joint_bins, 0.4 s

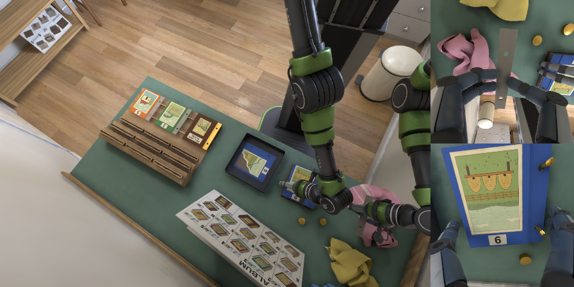R joints -40 41 14 -22 -89 -41, 451 59 20, -14 2 -99, 8 100 1, 126, tips 0 -82 141, 12 82 142, -12 82 142. L joints 15 6 88 39 -105 76, 480 259 117, 0 0 -100, -9 -100 0, 12, tips 0 15 129, 12 -15 131, -12 -15 131. Torso joints 788. Base. Camera 677 -95 1011, -29 -23 -93, -36 92 -12

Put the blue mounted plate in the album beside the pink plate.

130 86 228 125 75 105 255 128 128 128 128 128 128 128 128 128 124 125 131 129 130 131 0 128 128 128 128 128 128 128 128 128 128 128 128 128
